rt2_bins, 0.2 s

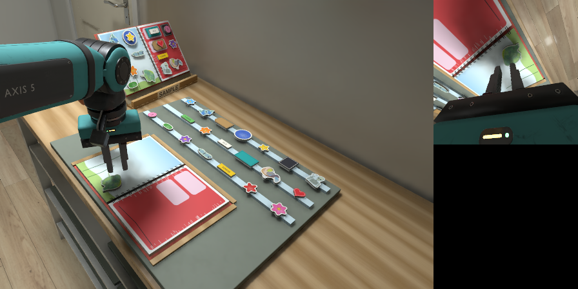R 591 261 65, 3 1 -100, -88 47 -2, 19. Camera 345 -199 492, 64 50 -59, 66 -74 9

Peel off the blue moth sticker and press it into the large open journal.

0 160 134 133 127 130 135 143
